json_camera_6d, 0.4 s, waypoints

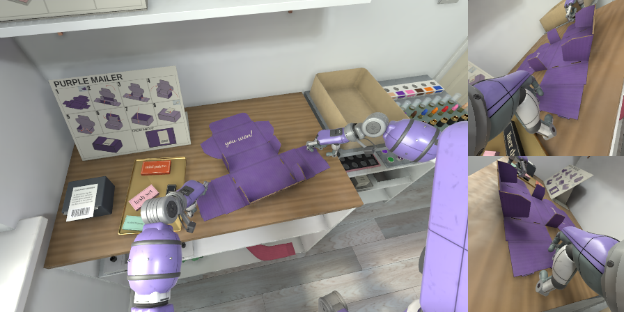R 331 -9 899, -8 55 83, -96 -27 8, 30, tips 16 16 107, 16 78 108, 6 44 74, -10 40 66. L -117 157 783, 4 50 86, -43 79 -44, 30, tips 16 -16 107, 16 -78 107, 6 -44 74, -10 -40 66. Base. Camera 1548, 0 -57 -82
{"right": {"position": [0.331, -0.009, 0.899], "rotation": [-0.271, 0.791, -0.549, -0.959, -0.271, 0.082], "gripper": 0.030, "thumb": [0.016, 0.016, 0.107], "index": [0.016, 0.078, 0.108], "middle": [0.006, 0.044, 0.074], "ring": [-0.010, 0.040, 0.066]}, "left": {"position": [-0.117, 0.157, 0.783], "rotation": [0.903, 0.352, -0.248, -0.428, 0.790, -0.438], "gripper": 0.030, "thumb": [0.016, -0.016, 0.107], "index": [0.016, -0.078, 0.107], "middle": [0.006, -0.044, 0.074], "ring": [-0.010, -0.040, 0.066]}, "base": [0.000, 0.000, 0.000]}

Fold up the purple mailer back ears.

{"right": {"position": [0.331, -0.002, 0.909], "rotation": [-0.270, 0.790, -0.550, -0.959, -0.270, 0.083], "gripper": 0.030, "thumb": [0.016, 0.016, 0.106], "index": [0.016, 0.078, 0.107], "middle": [0.006, 0.044, 0.074], "ring": [-0.010, 0.040, 0.066]}, "left": {"position": [-0.115, 0.164, 0.793], "rotation": [0.903, 0.351, -0.249, -0.429, 0.790, -0.439], "gripper": 0.030, "thumb": [0.016, -0.016, 0.107], "index": [0.015, -0.077, 0.108], "middle": [0.006, -0.044, 0.074], "ring": [-0.010, -0.040, 0.066]}, "base": [0.000, 0.000, 0.000]}
